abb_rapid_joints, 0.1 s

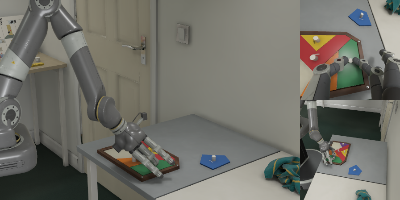R joints -33 30 -52 141 121 39 -61, 559 -100 38, 63 -4 -77, 9 -99 13, 10, tips 0 -17 175, 30 95 176, 0 17 178, -30 94 177. Torso joints 651. Camera -61 -1603 812, 36 88 -32, 93 -38 0
MoveAbsJ [-32.8,29.8,-51.8,140.8,121.0,38.9,-61.0], vmax, fine, tool0;
g_MoveTo 10.5;
Set_thumb [0.0,-16.6,175.2];
Set_index [30.3,94.7,176.3];
Set_middle [0.0,17.2,177.7];
Set_ring [-30.3,93.7,176.6];
Set_torso [651.2];

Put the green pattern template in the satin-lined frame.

MoveAbsJ [-33.0,29.5,-51.9,140.8,120.8,38.4,-60.8], vmax, fine, tool0;
g_MoveTo 12.0;
Set_thumb [0.0,-17.2,175.2];
Set_index [30.3,93.7,176.4];
Set_middle [0.0,17.4,177.6];
Set_ring [-30.3,94.1,176.4];
